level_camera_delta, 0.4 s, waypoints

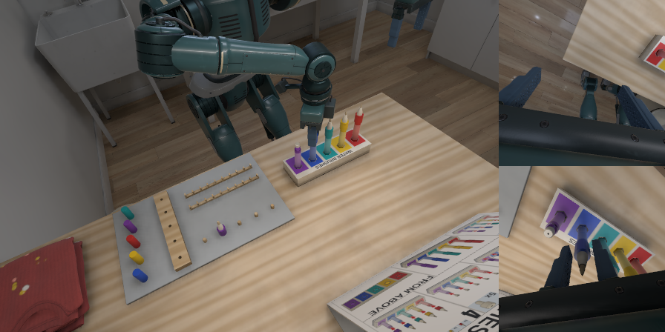R 95 516 527, 0 100 -1, 32 0 95, 30. L 373 396 767, 0 100 0, -78 0 -62, 110. Base. Camera 640, -11 75 65, 99 14 0

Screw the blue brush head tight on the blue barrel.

R500500500499388500500 L500500500 B500500500
